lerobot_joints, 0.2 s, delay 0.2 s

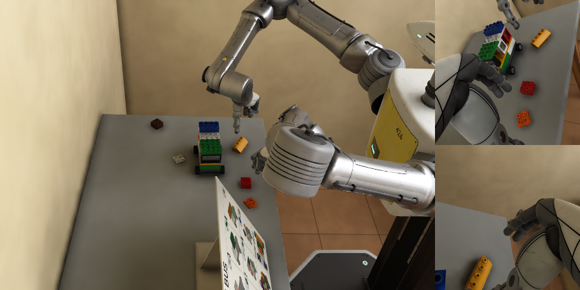R joints 94 67 -105 110 -85 100 -3, 459 -329 114, 0 0 -100, -50 -87 0, 80, tips 11 3 134, 26 99 136, 6 99 135, -11 43 71. L joints 109 37 -96 130 -124 52 -94, 397 -54 132, 0 0 -100, -67 74 0, 75, tips 11 -5 133, 25 -96 136, 7 -96 135, -11 -43 71. Torso joints 616. Base. Camera 642 878 1076, -7 -75 -66, -100 4 6
{"right_j1.pos": 93.9, "right_j2.pos": 67.4, "right_j3.pos": -105.0, "right_j4.pos": 110.3, "right_j5.pos": -84.6, "right_j6.pos": 100.1, "right_j7.pos": -3.2, "right_grip.pos": 77, "right_thumb_x.pos": 10.8, "right_thumb_y.pos": 3.2, "right_thumb_z.pos": 133.9, "right_index_x.pos": 25.8, "right_index_y.pos": 99.4, "right_index_z.pos": 135.7, "right_middle_x.pos": 6.4, "right_middle_y.pos": 98.8, "right_middle_z.pos": 135.0, "right_ring_x.pos": -10.7, "right_ring_y.pos": 43.3, "right_ring_z.pos": 71.1, "left_j1.pos": 108.7, "left_j2.pos": 37.2, "left_j3.pos": -96.0, "left_j4.pos": 130.1, "left_j5.pos": -124.4, "left_j6.pos": 51.7, "left_j7.pos": -94.5, "left_grip.pos": 72, "left_thumb_x.pos": 11.2, "left_thumb_y.pos": -5.1, "left_thumb_z.pos": 133.4, "left_index_x.pos": 25.4, "left_index_y.pos": -96.0, "left_index_z.pos": 135.6, "left_middle_x.pos": 7.1, "left_middle_y.pos": -96.0, "left_middle_z.pos": 135.3, "left_ring_x.pos": -10.8, "left_ring_y.pos": -43.4, "left_ring_z.pos": 71.4, "t1.pos": 616.2, "forward.pos": 0.0, "left.pos": 0.0, "turn_left.pos": 0.0}

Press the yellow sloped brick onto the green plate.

{"right_j1.pos": 87.7, "right_j2.pos": 63.8, "right_j3.pos": -106.2, "right_j4.pos": 108.0, "right_j5.pos": -89.2, "right_j6.pos": 95.3, "right_j7.pos": -1.3, "right_grip.pos": 77, "right_thumb_x.pos": 10.8, "right_thumb_y.pos": 3.5, "right_thumb_z.pos": 133.9, "right_index_x.pos": 25.8, "right_index_y.pos": 99.2, "right_index_z.pos": 135.6, "right_middle_x.pos": 6.4, "right_middle_y.pos": 98.4, "right_middle_z.pos": 135.0, "right_ring_x.pos": -10.7, "right_ring_y.pos": 43.1, "right_ring_z.pos": 71.1, "left_j1.pos": 108.7, "left_j2.pos": 37.2, "left_j3.pos": -95.9, "left_j4.pos": 130.2, "left_j5.pos": -124.4, "left_j6.pos": 51.8, "left_j7.pos": -94.4, "left_grip.pos": 72, "left_thumb_x.pos": 11.1, "left_thumb_y.pos": -5.9, "left_thumb_z.pos": 133.4, "left_index_x.pos": 25.4, "left_index_y.pos": -96.0, "left_index_z.pos": 135.5, "left_middle_x.pos": 7.1, "left_middle_y.pos": -95.7, "left_middle_z.pos": 134.9, "left_ring_x.pos": -10.8, "left_ring_y.pos": -43.2, "left_ring_z.pos": 71.2, "t1.pos": 616.3, "forward.pos": -0.1, "left.pos": 0.0, "turn_left.pos": 0.0}
